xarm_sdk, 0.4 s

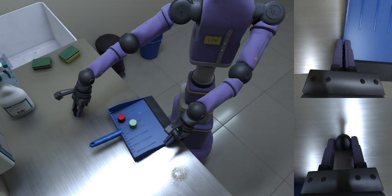R 347 -568 20, 37 -34 -87, -68 -73 0, 29. L 445 -168 23, 37 -50 -78, -80 -60 0, 3. Camera 831 -200 843, -58 -7 -81, -12 99 0
right.set_servo_cartesian([347.3, -567.7, 20.1, -180.0, -29.9, -42.8])
right.set_gripper_position(361)
left.set_servo_cartesian([444.6, -167.5, 23.3, 179.8, -38.6, -53.0])
left.set_gripper_position(32)

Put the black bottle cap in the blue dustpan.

right.set_servo_cartesian([353.7, -546.0, 64.7, -179.6, -30.0, -40.0])
right.set_gripper_position(0)
left.set_servo_cartesian([444.4, -167.5, 23.4, 179.8, -38.5, -52.9])
left.set_gripper_position(0)
